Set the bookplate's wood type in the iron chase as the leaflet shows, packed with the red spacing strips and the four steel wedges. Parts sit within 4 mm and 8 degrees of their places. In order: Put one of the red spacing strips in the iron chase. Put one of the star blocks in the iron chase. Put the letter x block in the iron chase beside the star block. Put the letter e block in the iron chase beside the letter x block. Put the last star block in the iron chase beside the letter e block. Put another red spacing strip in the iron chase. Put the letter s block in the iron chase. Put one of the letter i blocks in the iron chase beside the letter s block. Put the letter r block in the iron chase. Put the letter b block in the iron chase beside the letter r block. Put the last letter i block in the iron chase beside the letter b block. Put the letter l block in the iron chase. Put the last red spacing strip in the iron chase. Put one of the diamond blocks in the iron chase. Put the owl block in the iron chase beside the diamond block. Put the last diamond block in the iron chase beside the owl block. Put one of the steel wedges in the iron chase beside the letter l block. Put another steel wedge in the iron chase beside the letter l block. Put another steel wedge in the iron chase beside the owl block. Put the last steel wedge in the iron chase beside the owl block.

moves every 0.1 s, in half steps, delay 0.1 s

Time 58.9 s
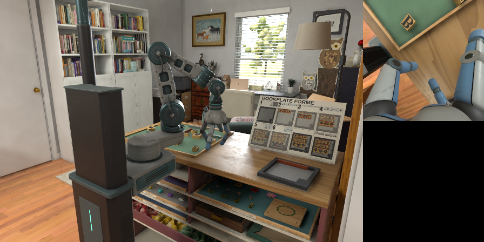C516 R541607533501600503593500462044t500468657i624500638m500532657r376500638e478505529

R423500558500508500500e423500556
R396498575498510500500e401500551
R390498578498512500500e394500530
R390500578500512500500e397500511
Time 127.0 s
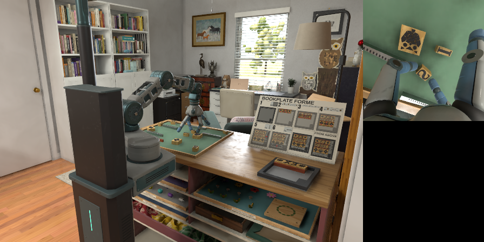C516 R521622632500600500439500579045t500468658i624500638m500532658r376500638e476539579

Rt500506500m500494500
Rt500506500m500494500
Rt500506500m500494500
Rt500502499m500498499
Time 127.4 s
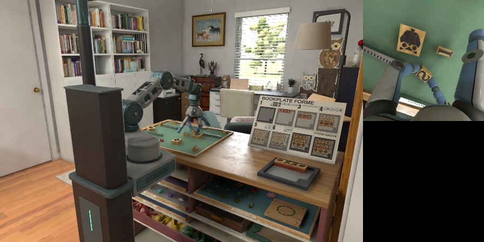C516 R521623632500600500439500579032t500475658i624500638m500526658r376500638e476539579

Rt500504497i497500503m500493496r501500501
Rt500505497i493500506m500491496r505500504
Rr507500506
Ri493500505r507500506
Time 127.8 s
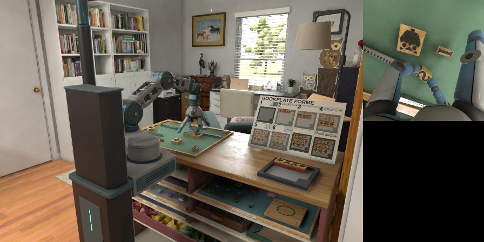C516 R521623632500600500439500579030t500476657i622500640m500525658r378500640e476539579

Ri493500505r507500505
Ri493500505r506500505
Ri493500505
R500496500i493500504r505500503
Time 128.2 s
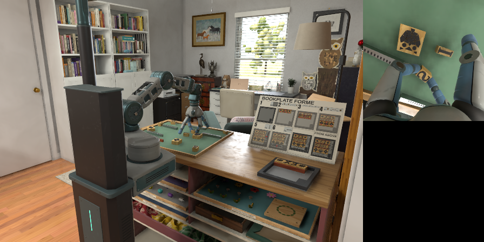C516 R521623632500600500439500579030t500476657i613500647m500525658r386500647e476539579

R500478500i494500504r501500500
R502456498
R507434488500502500500r503500502
R515426477500506500500r506500504e499474482
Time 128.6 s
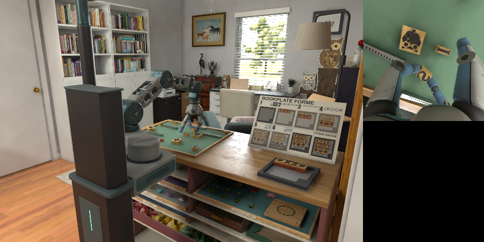C516 R521619632500600500439500579030t500476657i606500651m500525658r389500648e475537578

R529444453500514500500e505480474
R544472430500522500500
R559490405500530502500
R570496388500534502500
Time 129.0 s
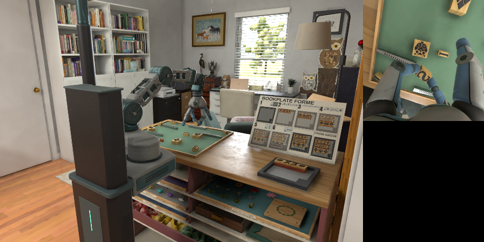C516 R527608622500600500447500585030t500476657i605500652m500525658r395500652e476532572

R577500376500536500500
R579500374498538500500e533496450
R579500372498540500500
R579500372498538500500
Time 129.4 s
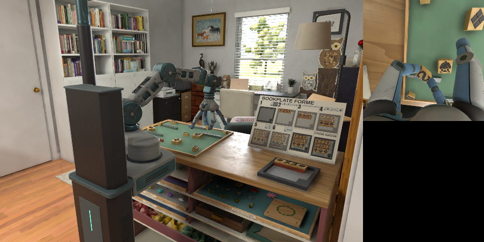C516 R543607597500600501471499596030t500476657i605500652m500525658r395500652e482528561

R579500372500538500500
R579500372500540500500
R579500372498540500500e552512459
R579500372498538500500e558520459
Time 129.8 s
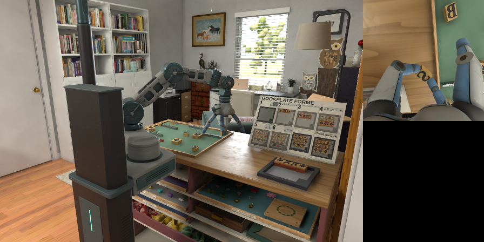C516 R560607570500600501500499600030t500476657i605500652m500525658r395500652e492527551

R579500372500538500500e564520455
R579500372500540500500e571522454
R579502374500538500500
R579506374498538498500
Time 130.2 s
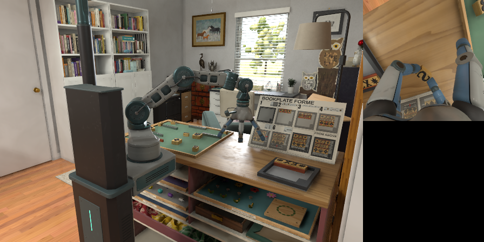C516 R577607543499600500528500596030t500476657i605500652m500525658r395500652e506532541

R579516374498538498500
R573526380500536498500
R562532397500532500500e571542448
R550534419500526498500
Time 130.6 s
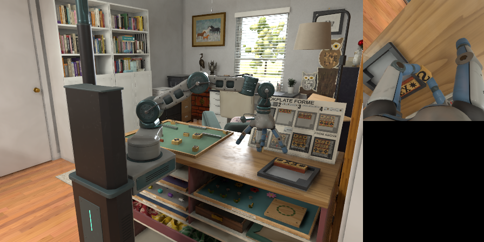C516 R594610517500600500553500585030t500476657i605500652m500525658r395500652e523538530

R535528446500516498500
R522520467500510498500
R511510485
hold
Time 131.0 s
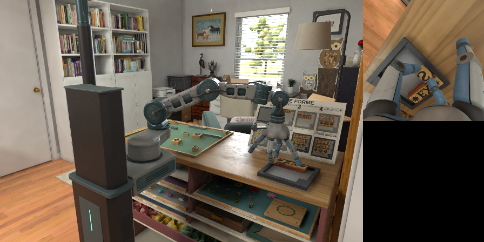C516 R602616503499600500565500576030t500476657i605500652m500525658r395500652e533544523

hold
hold
R500516500500502500500
R500530500500504500500t500504499r500500499
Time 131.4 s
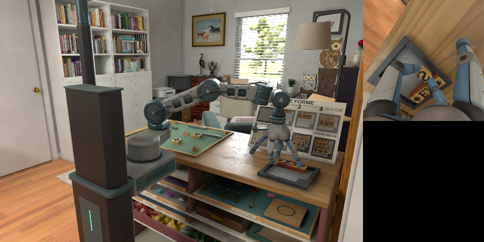C516 R602616503500600500565500576030t500476657i605500652m500525658r395500652e533544523

R498534500i501500499r499500499
R498526500i502500498r497500498
R496516502i503500498m500493497
R496508504i503500498r497500498
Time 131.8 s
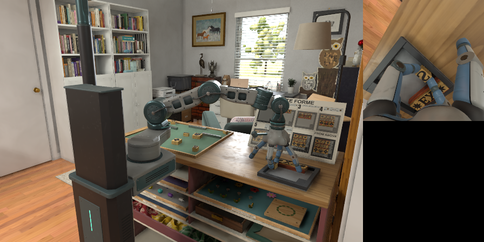C516 R602623503500600500566500575030t500476658i606500651m500525658r394500651e533546522

R496504504i503500498r497500498
R498502502
R500502500t500504499i502500499r498500499
Rm500494498
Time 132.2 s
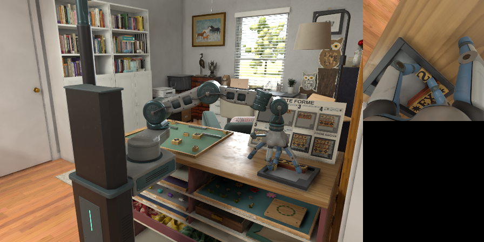C516 R601624503500600500566500575030t500476658i609500649m500525658r391500649e533546523

hold
hold
Rt500502499m500497499
Rt500499500m500499500
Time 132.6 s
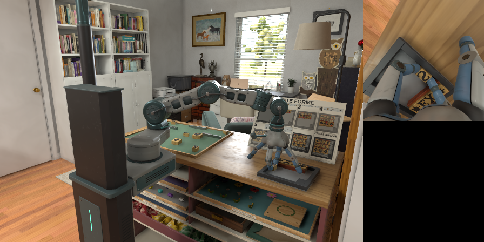C516 R601624503500600500566500575030t500476658i611500649m500525658r390500649e533547523

Rt500497500m500502500
Rt500496500m500504500
Rt500494499i504500497m500506499r496500497
Rt500496500i508500494m500504500r492500494
Rt500498500i510500492m500501500r490500492
